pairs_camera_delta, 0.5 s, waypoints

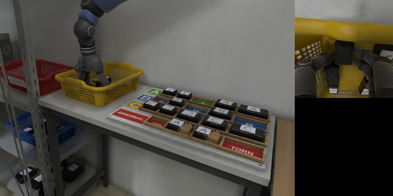R -214 -21 967, 4 85 53, -87 -23 44, 45, tips 0 -34 177, 15 33 178, -15 33 178. Base. Camera 398, 5 -92 -39

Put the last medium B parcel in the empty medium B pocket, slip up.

position x=+1 y=-17 z=-7 rotation rx=+0.0 ry=+0.0 rz=+0.1 grip=-15 thumb thumb_x=+0 thumb_y=+5 thumb_z=-2 index index_x=+0 index_y=-2 index_z=-1 middle middle_x=+0 middle_y=-3 middle_z=-1 | base forward=+0 left=+0 turn_left=+0.0
